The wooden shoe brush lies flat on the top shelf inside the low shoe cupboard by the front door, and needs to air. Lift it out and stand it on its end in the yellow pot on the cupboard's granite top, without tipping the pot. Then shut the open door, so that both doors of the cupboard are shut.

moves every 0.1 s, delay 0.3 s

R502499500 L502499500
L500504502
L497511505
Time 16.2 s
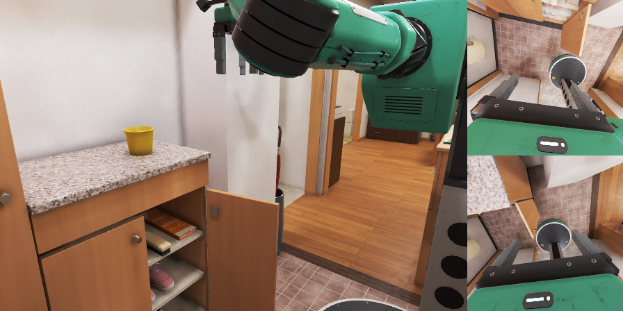C516 R520506538501600500562500578110e600458586 L504504426500600500562500578110e517490344

L493521510
L489531514
L485540517501500501500
L484544519502500502500
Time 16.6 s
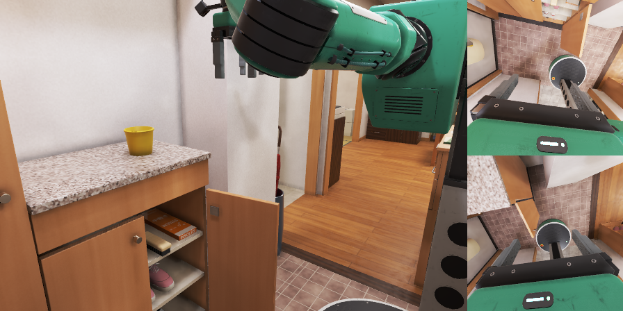C516 R520506538501600500562500578110e600458586 L503507427500600499562500578110e517490344

L484546519502500503500
L484547518502500503497
L484548518503500504500
L484549517504500505494
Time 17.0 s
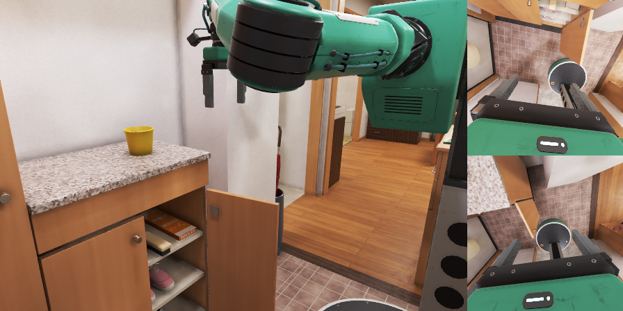C516 R520506538501600500562500578110e600458586 L496525434499600501562500578110e515495347

L484548517505500506500
L484548517506500506494
L483548516506500508500
L482548516507500509491
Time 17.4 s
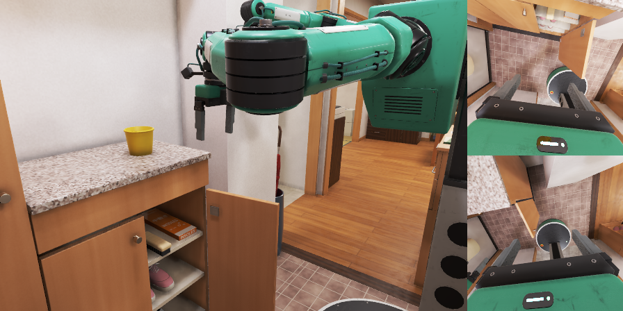C516 R520506538501600500562500578110e600458586 L488546442494600504562500578101e513502350

L481548516509500511500
L481548516511500513494
L480547516512499515500
L479546517512499515500
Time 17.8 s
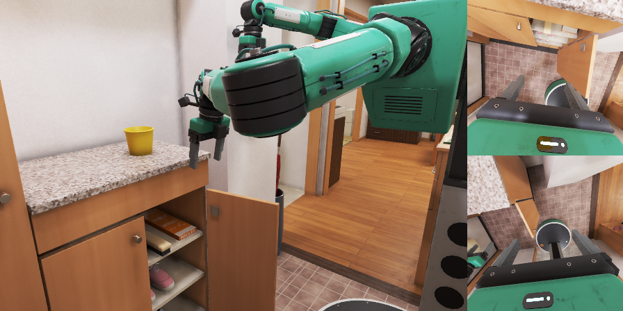C516 R520506538501600500562500578110e600458586 L479570449481597515562500578086e513512351

L479546517512500514500
L479546516511500513500e507532509
L480546516510500512500e508537513
L480546516508500511500
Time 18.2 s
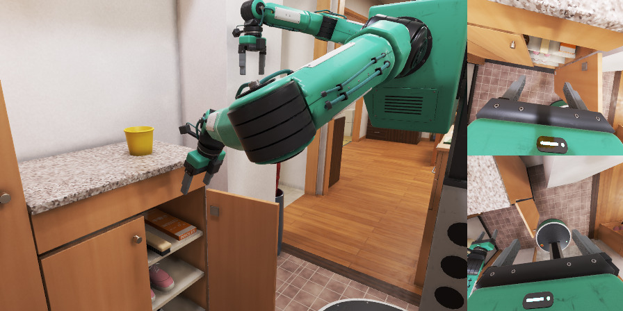C516 R520506538501600500562500578110e600458586 L471588455464589528562500578080e516519352

L481547515507499509500
L481547514507499508500
L482547514506500508500
L482546514506500508500
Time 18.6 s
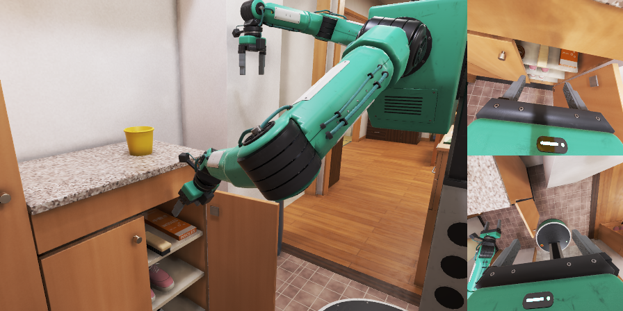C516 R520506538501600500562500578110e600458586 L462609461451578539563500578080e519534357

L485540512505499506500
L488533509504499505500
L491523506
L495515504502500502500
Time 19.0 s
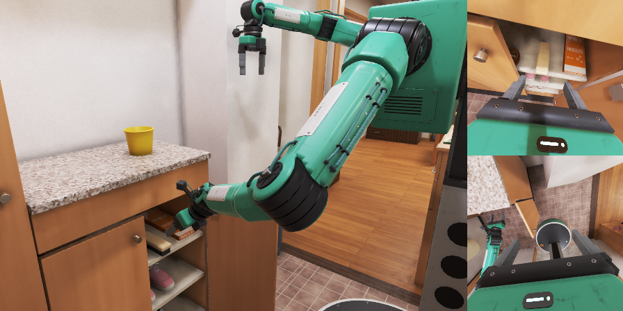C516 R520506538501600500562500578110e600458586 L454629467443569546563500578080e526553366

L498506502501500502500
hold
L500499500
hold
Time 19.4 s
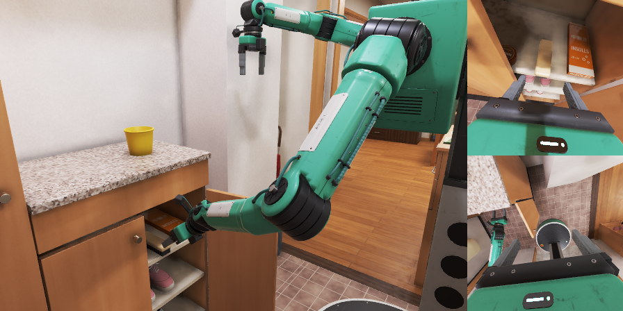C516 R520506538501600500562500578110e600458586 L451639469441564548563500578080e531563375

hold
hold
L501498500
L501497500
L501497499
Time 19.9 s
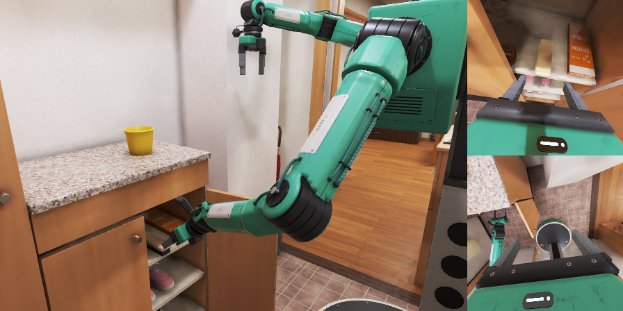C516 R520506538501600500562500578110e600458586 L451639470440564548563500578080e531563375

hold
L501498500
hold
L500500501500500500493
L495505504
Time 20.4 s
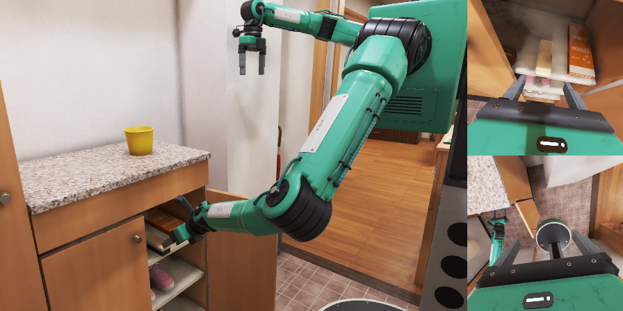C516 R520506538501600500562500578110e600458586 L451639469440564548563500578080e531563375

L488512509
L482519514
L478522516
L479521516
L483518514500500500497
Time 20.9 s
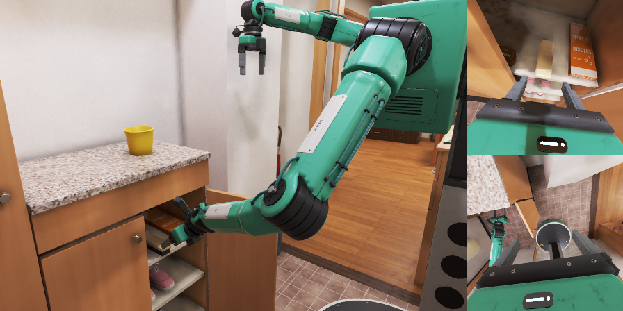C516 R520506538501600500562500578110e600458586 L447643472440564548563500578073e529565382

L488513511
L493507507
L498503503
L500500501
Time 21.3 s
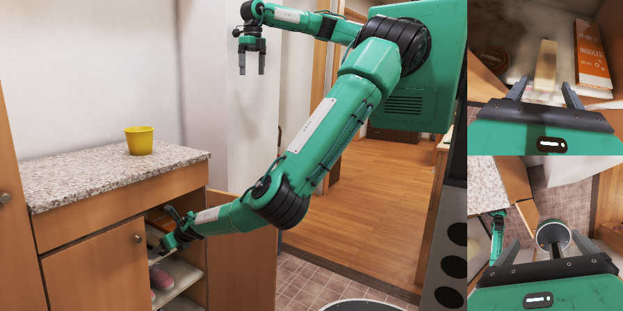C516 R519506538501600500562500578110e600458586 L439651477440564548563500578070e525567393

hold
L501498500500499500460
L502499500500499500460
L502499500500500500460
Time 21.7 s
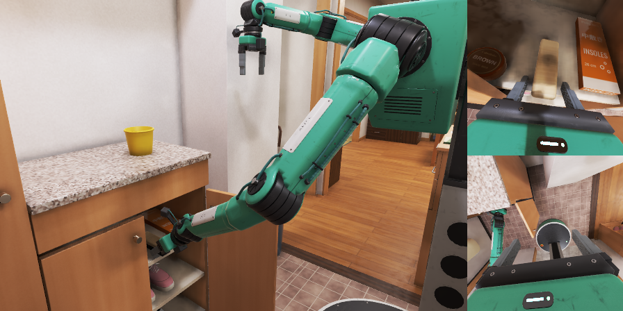C516 R520506538501600500562500578110e600458586 L436654479440564548563500578070e524567398

L501499500500500500460
L501499500500500500490
L501499500500500500490
L501499500500500500490
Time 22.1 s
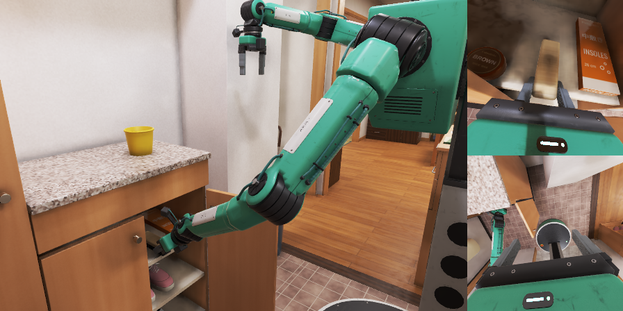C516 R520506538501600500562500578110e600458586 L436653479440564548562500578044e524567398

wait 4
L507492497500500499500
L514484493501498496500
L525476487501496492500e494482465
L534471482501494487500e492476459
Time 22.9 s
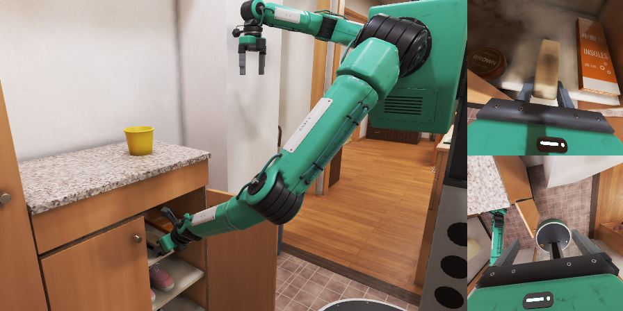C516 R520506538501600500562500578110e600458586 L436653479440565547562500578044e524567397

L540468478501493484500e493472456
L541465478501492483500e494471459
L539461479500491484500e494470464
L536458480500490483500
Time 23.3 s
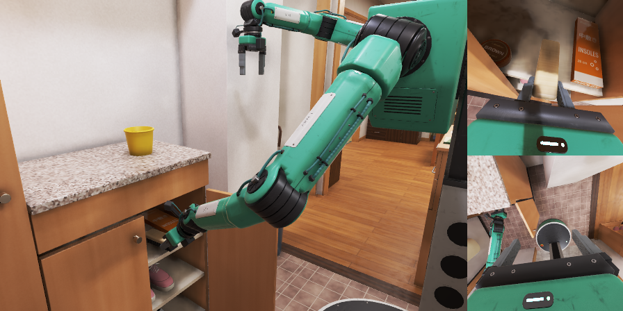C516 R520506538501600500562500578110e600458586 L447643473447572544555491583044e523558379

L532455482500489483500
L528452483500488484500
L525449486500488485500
L522448488500487485500
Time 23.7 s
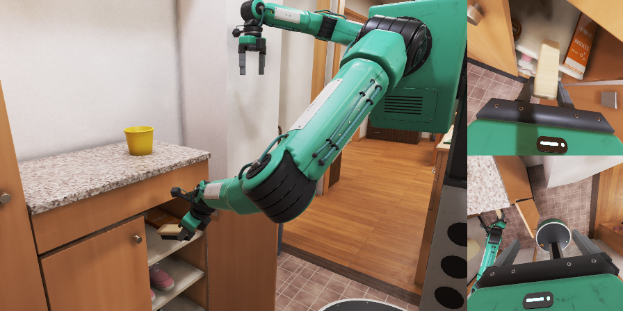C516 R520506538501600500562500578110e600458586 L463627464460583538539479590044e521545364

L517446491500487486500
L513444493500486486500
L509443496500486486500
L505442500500485487500
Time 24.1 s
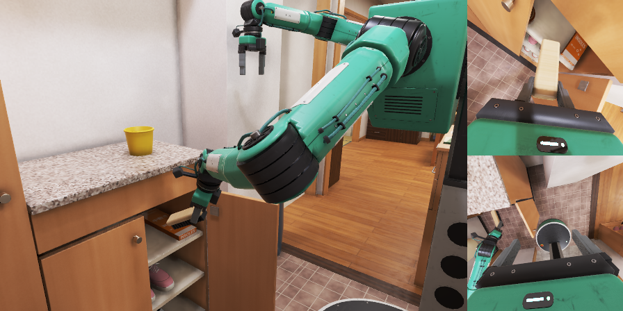C516 R520506538501600500562500578110e600458586 L473606459472591531516472595044e518532356

L500442503500485488500
L497442506500485488500e486492512
L493443510500485488500
L490445514501484489500
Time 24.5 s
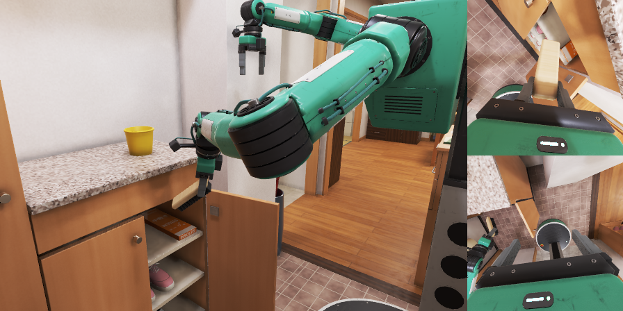C516 R520506538501600500562500578110e600458586 L476583458484595526490472595044e514524356

L487447517501484490500
L484448520501484490500
L481451523502484490500
L479454526502483491500
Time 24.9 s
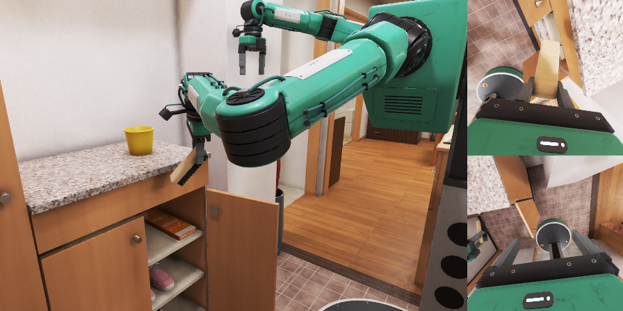C516 R520506538501600500562500578110e600458586 L474563461494597525467475591044e509523362

L476458529502483491500
L474460532503483492500e477484544
L472464535503483492500e479480543
L470467536504483492500e481477543
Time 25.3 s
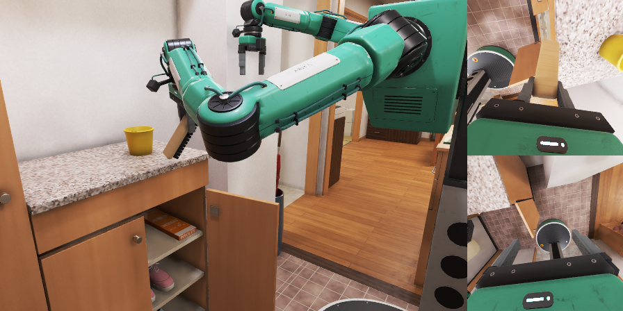C516 R520506538501600500562500578110e600458586 L464540472503596527440480577044e498525384

L469472538504483492500e485479544
L467475539504483493500e488480546
L466481542505483494500e491483548
L464486543506482494500
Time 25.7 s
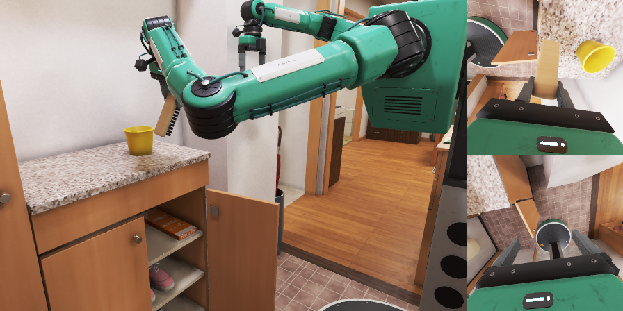C516 R520506538501600500562500578110e600458586 L453527485508594532422486561044e491518397

L463491543506482494500
L463495542506483494500
L464501539506484495500
L467504535506485496500
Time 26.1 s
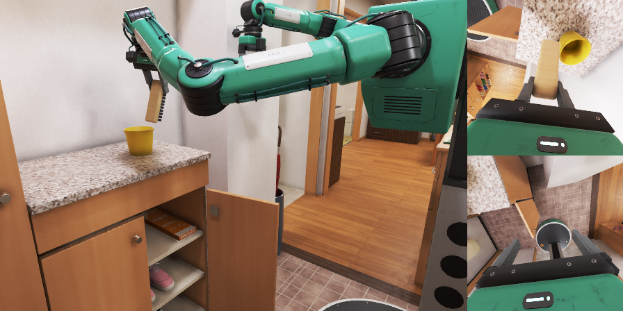C516 R520506538501600500562500578110e600458586 L435518504509590542407493536044e487508422

L475507525504489497500
L484507515503493499500
L493504506
L498502501
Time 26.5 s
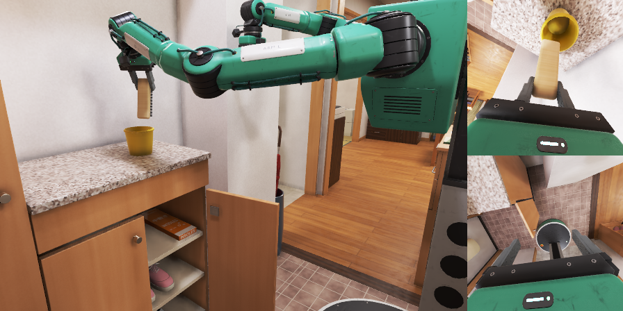C516 R520506538501600500562500578110e600458586 L420519520507586551401500515044e488500441

hold
L502500499500499500500
hold
hold
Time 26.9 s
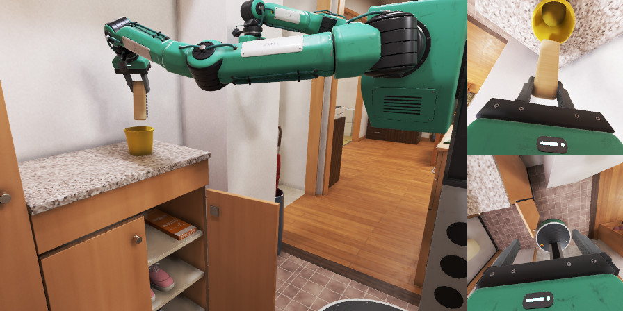C516 R520506538501600500562500578110e600458586 L417521523505585553401500510044e489499443

L503498500
hold
L503501495
L503507488
L502516484
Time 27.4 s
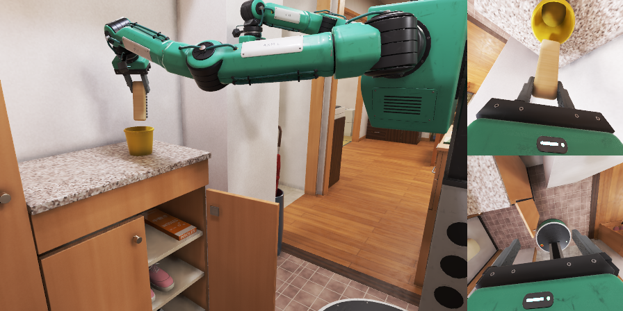C516 R520506538501600500562500578110e600458586 L417521523505585553400500510044e489499443

L502526486
L502534492
L503538498
L503537501
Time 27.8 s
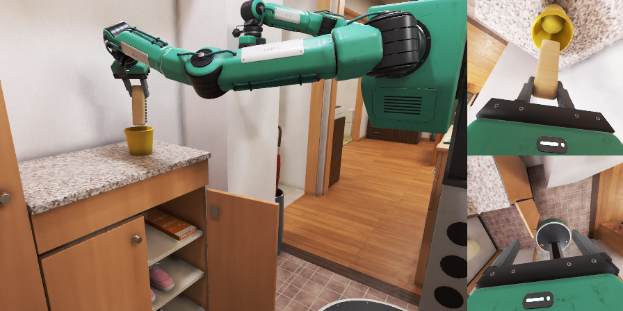C516 R520506538501600500562500578110e600458586 L417526518505585553400500510044e488503439

L502532500
L502523499
L503514499
L502506500
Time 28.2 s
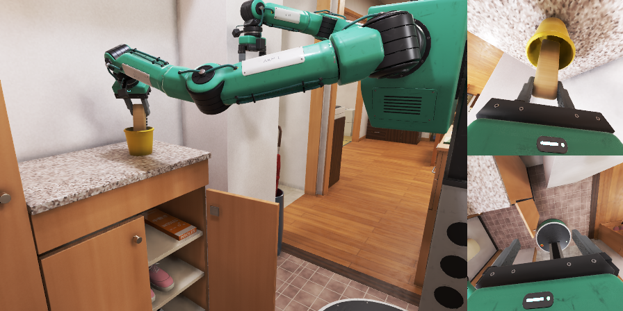C516 R520506538501600500562500578110e600458586 L417542517505585553400500510044e489513435

L502502500
hold
hold
hold
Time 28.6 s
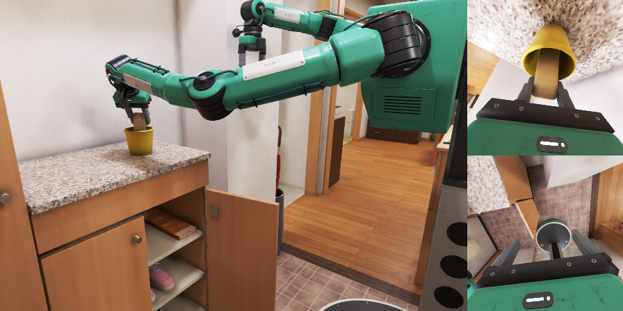C516 R520506538501600500562500578110e600458586 L417548517505585553400500510044e490516435

hold
hold
L504498500
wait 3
L502499500
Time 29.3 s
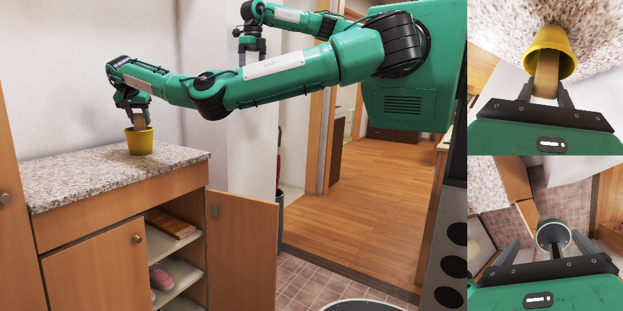C516 R520506538501600500562500578110e600458586 L417548517505585553400500510044e490516435

L502501500
L502503500
L502498500
hold
L502498500
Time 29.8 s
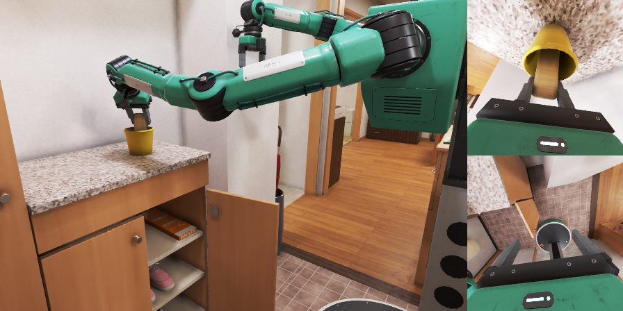C516 R520506538501600500562500578110e600458586 L417548517505585553400500510044e490517435

hold
hold
hold
L502498500500500500520
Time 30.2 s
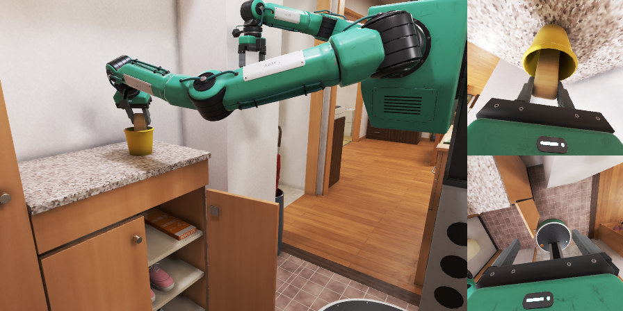C516 R519507538501600500562500578110e600458586 L417548517505585553400500510044e490517435

L502499500
hold
hold
hold
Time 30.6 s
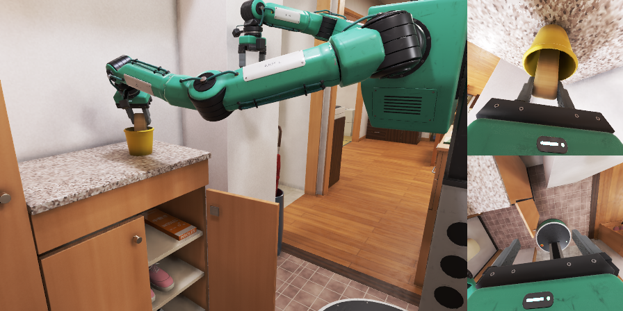C516 R520506538501600500562500578110e600458586 L417548517505585553400500510061e490517435

hold
L503489496500501501500
L505480494499501501500
L510476499498502501500
L517478507496504501500
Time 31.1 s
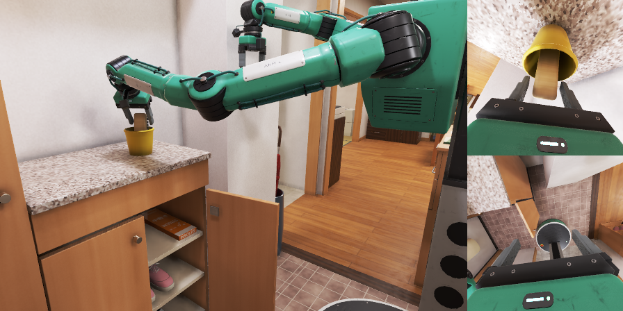C516 R520506538501600500562500578110e600458586 L418547516505585553401500510064e490517435

L525487519493507503500
L532497528491509504500
L538508532490510504500
L539516531490510505486
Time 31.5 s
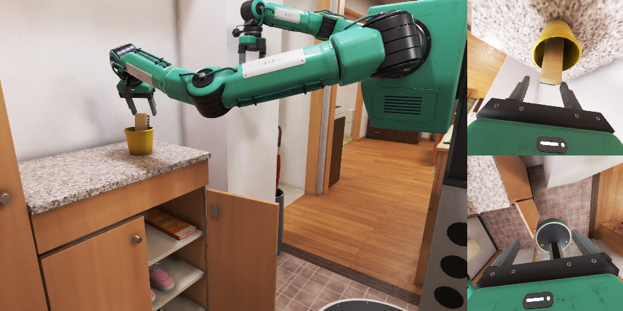C516 R520506538501600500562500578110e600458586 L423539519506588547401498516064e490514436

L540524526490510505500e507507519
L540528520490510506486
L541532513490510506500
L541535509490510506488
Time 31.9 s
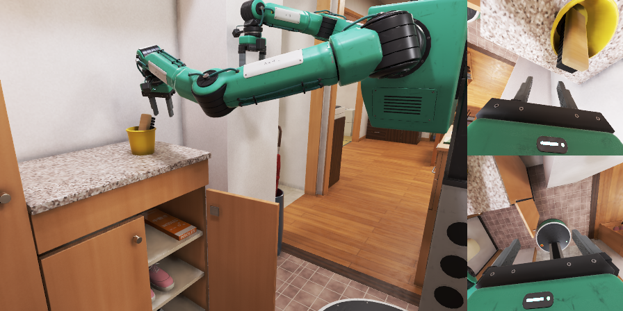C516 R520506538501600500562500578110e600458586 L439546532506594533405495531050e492516444

L541535503490510506500
L540535498491510506490
L540535494491509505500
L540535491491508505492
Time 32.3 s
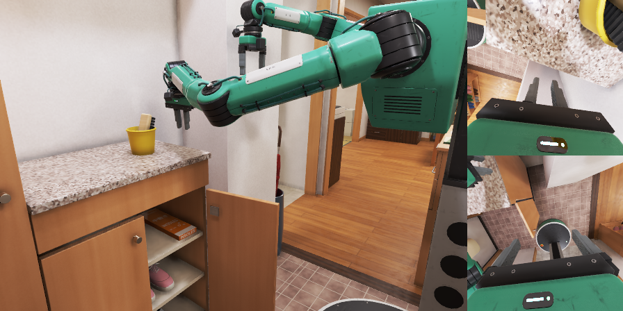C516 R520506538501600500562500578110e600458586 L453559537501598519410493544026e494522445

L540534488491508506500e506517493
L540533486492508506494e505516492
L540533484492508506500e506516492
L539532483492508506500
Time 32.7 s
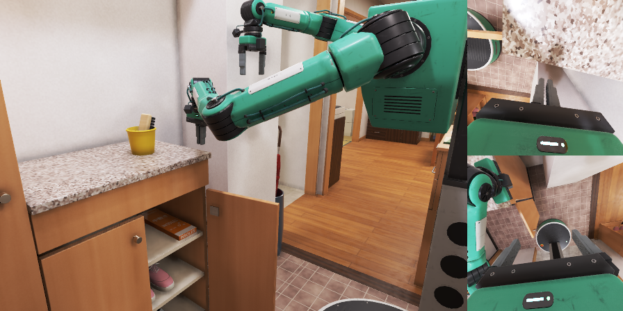C516 R520506538501600500563500578110e600458586 L472576533493600504419492558006e498533442

L539532482491508506500
L539532481491508507500
L539531480491507507500
L538530479491507507500e509514498
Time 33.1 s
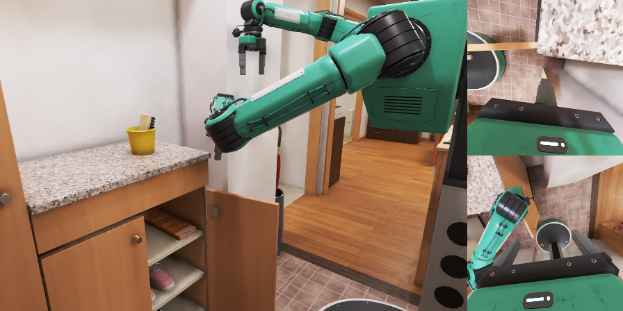C516 R520506538501600500562500578110e600458586 L486589527485599495426492567000e500538438

L537530477491508507500e509513500
L535530476490509508500e509513500
L534531473489509509500e511514501
L531529471489509509500e511514501
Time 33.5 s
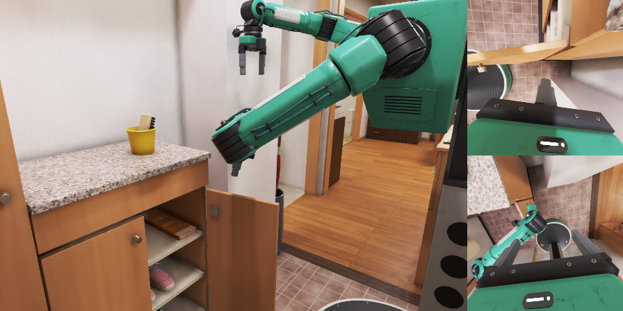C516 R520506538501600500562500578110e600458586 L504604517472595483436495577000e505546436

L525526470489508509500e509512499
L518522472491507508500
L511515479493505506500
L506509485495503504500
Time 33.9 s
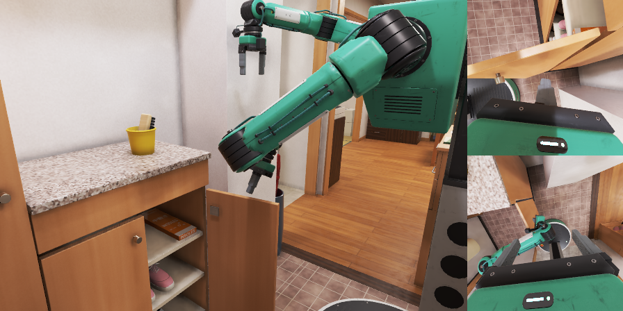C516 R520506538501600500562500578110e600458586 L517617505457586473447501585000e509552436

L503504493
L501501497
hold
hold
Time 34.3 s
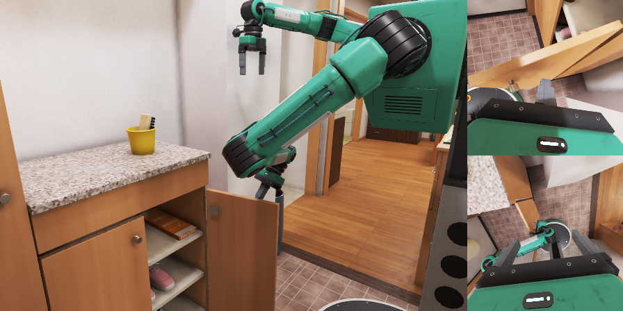C516 R520506538501600500562500578110e600458586 L520622499450581469452504588000e511555434

hold
hold
L500500500
hold
L500500500
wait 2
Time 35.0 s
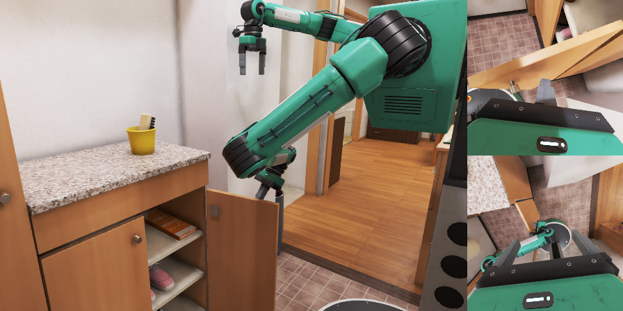C516 R520506538501600500562500578110e600458586 L519622499451581469452504587000e511555434

hold
L498498494
L495497488
L491497480499501501500
L487499475499504502500e489491479
L481500470499508505500e486486473
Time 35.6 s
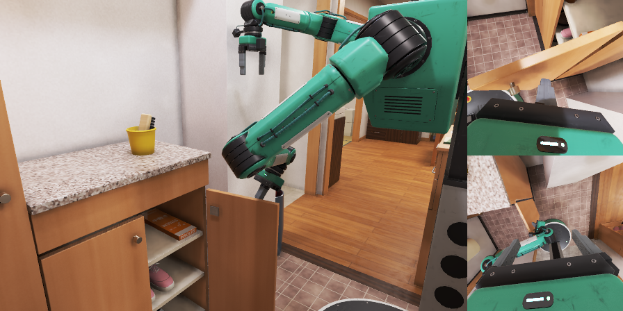C516 R520506538501600500562500578110e600458586 L518621496451581469452504587000e510554432

L475500466499510507500e486484468
L470500465499512508500e486482466
L465500467499513508500e487480466
L461499472499513508500e488479467
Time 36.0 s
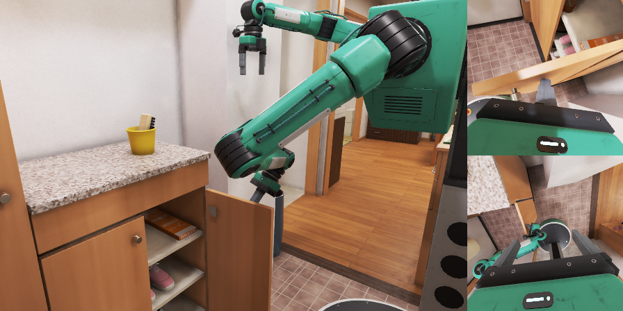C516 R520506538501600500562500578110e600458586 L511621485443578473461502592000e505549421

L458499476499512508500e490479470
L456499482500513508500e491479474
L454499487501513508500e493480477
L453499493502513509500e495483481
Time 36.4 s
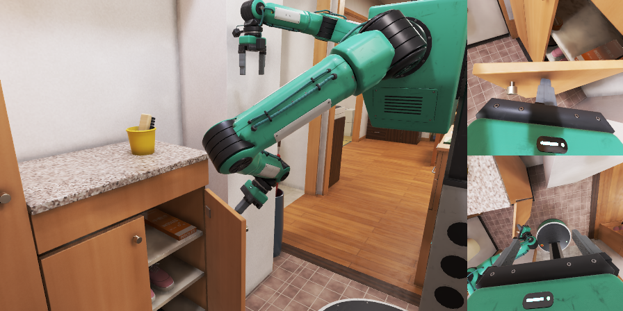C516 R520506538501600500562500578110e600458586 L497621473432571483477500597000e500543409

L452499499502513509500e496485485
L453499505502514508500e496488490
L456499509503513507500e497491494
L463499512503512507500e497493499
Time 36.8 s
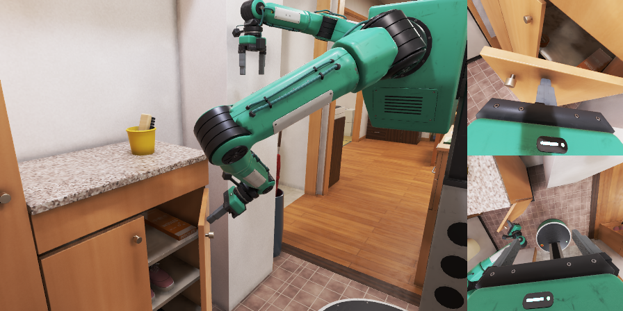C516 R520506538501600500562500578110e600458586 L474621468421561501498497600000e497533397

L469498513503510506500
L477498512503508504500
L484498510502506503500
L491498507501504502500
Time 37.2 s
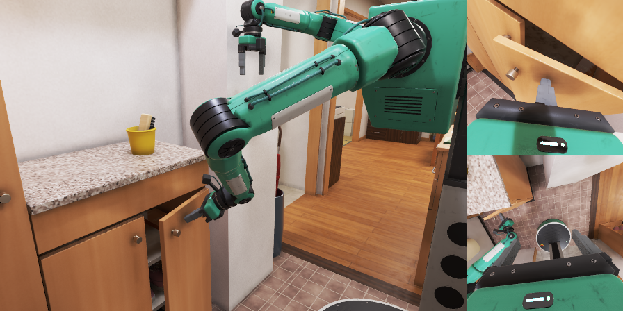C516 R520506538501600500562500578110e600458586 L457622473417553517517494598000e496530396

L496498505501502501500
L499499502
hold
hold
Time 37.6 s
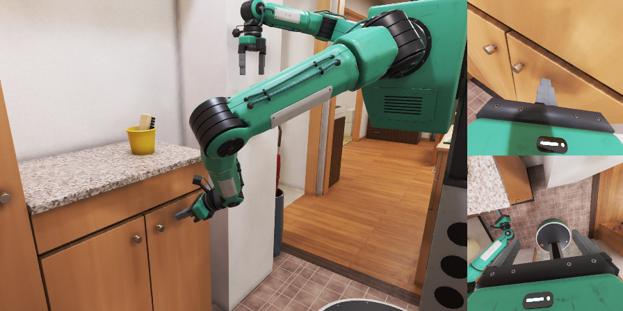C516 R520506538501600500562500578110e600458586 L452621476417550524523492597000e496530396

hold
hold
hold
L502498501
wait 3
L512494494500500501523
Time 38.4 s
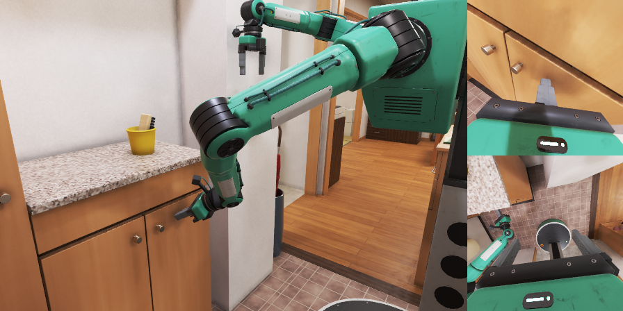C516 R520506538501600500562500578110e600458586 L452621476417551524523492597000e496530396

L523489487500500501540e500493488
L533484481500500500540e501491483
L536482481500500500540e503492480
L531485483500500500540e504496483
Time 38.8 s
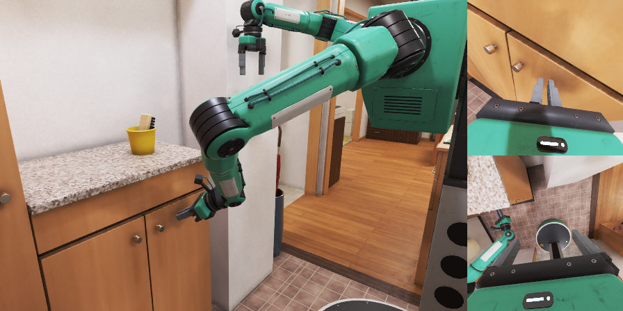C516 R520506538501600500562500578110e600458586 L457620474417550524523492597032e496529393

L522489488500500500539e502497489
L512494494
hold
hold
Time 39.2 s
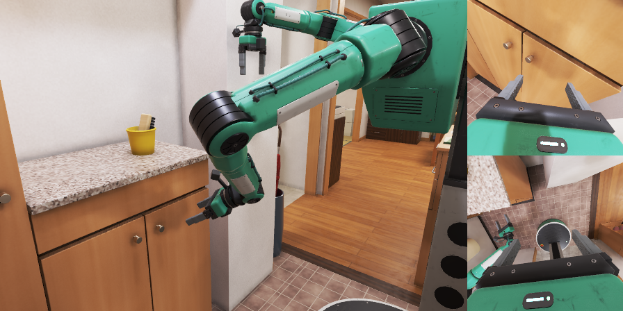C516 R520506538501600500562500578110e600458586 L468614467417550524523492597101e497526387

hold
hold
hold
hold
